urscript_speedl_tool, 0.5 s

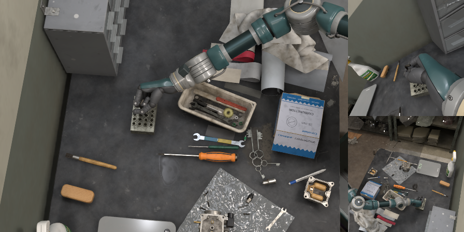R -129 1505 506, -39 35 -85, -90 6 44, 0, tips 20 65 110, 22 45 63, 5 41 64, -10 38 58, -21 38 54. Camera 1602, -2 95 32, 100 2 0

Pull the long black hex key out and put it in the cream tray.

speedl(in_tool([0.012, 0.000, -0.006, 0.00, 0.00, 0.00]), a=5)
rq_move(255)
set_thumb([-0.008, 0.002, -0.002])
set_index([0.000, 0.000, 0.000])
set_middle([0.000, 0.000, 0.000])
set_ring([0.000, 0.000, 0.000])
set_little([0.000, 0.000, 0.000])
